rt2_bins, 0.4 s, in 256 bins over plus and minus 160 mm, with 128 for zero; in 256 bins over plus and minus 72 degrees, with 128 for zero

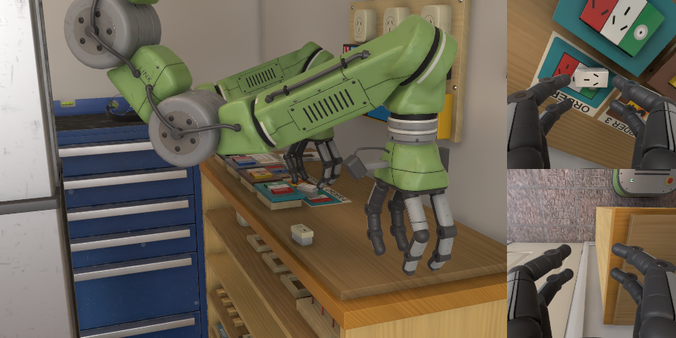R 367 -395 97, 0 0 -100, -3 100 0, 50, tips 18 -33 146, 18 33 147, -18 34 146, -18 -34 147. L 459 130 52, 0 0 -100, -52 86 0, 52, tips 18 33 146, 18 -34 147, -18 -34 147, -18 34 147. Base. Camera -21 -991 391, 28 93 -25, 95 -30 -2

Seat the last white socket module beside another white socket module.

0 128 128 128 128 128 128 153 128 128 128 128 128 128 128 128 128 128 128 128 128 128 122 128 128 128 171 128 124 128 128 133 128 128 133 128 128 123 128 128 128 128
